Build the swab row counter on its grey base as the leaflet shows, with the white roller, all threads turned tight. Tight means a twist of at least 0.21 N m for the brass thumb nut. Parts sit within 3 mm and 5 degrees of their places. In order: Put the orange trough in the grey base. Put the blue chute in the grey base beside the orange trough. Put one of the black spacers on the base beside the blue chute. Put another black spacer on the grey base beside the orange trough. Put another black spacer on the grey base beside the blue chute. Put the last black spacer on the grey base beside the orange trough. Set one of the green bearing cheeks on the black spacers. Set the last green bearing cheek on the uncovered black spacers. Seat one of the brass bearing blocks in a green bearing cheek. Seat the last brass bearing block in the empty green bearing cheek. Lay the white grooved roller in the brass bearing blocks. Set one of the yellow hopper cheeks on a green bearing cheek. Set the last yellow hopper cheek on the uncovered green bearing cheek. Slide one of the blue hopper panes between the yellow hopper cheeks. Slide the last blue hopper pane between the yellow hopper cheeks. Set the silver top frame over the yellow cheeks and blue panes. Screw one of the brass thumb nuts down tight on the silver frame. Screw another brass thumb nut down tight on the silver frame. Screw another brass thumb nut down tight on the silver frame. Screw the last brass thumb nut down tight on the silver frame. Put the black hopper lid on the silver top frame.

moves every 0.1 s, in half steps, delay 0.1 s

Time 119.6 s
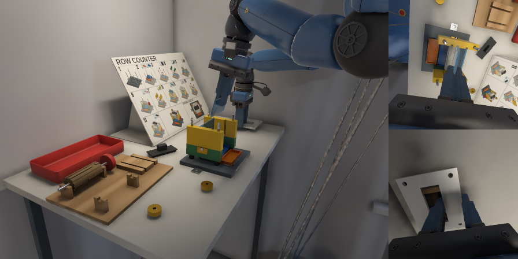C520 R547579480500600500451500413033e608500432 L520544412479598506415479548003e560500335

L500526500
hold
L500500500500500500500
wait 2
L500504500
L500508500
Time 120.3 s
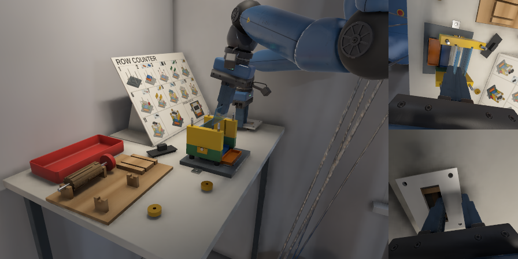C520 R547579480500600500451500413033e608500432 L520547412480598506415479548003e560500334

L500506500
L500504500
L500504500500502500500
L502502499500504500500
L502500499500504500500
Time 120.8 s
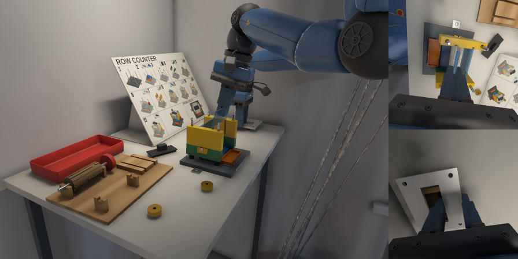C520 R547579480500600500451500413033e608500432 L520548412480598507415479549003e560500334

L503500501
L502502504
hold
L501500502502500499500
L500500500504500498500
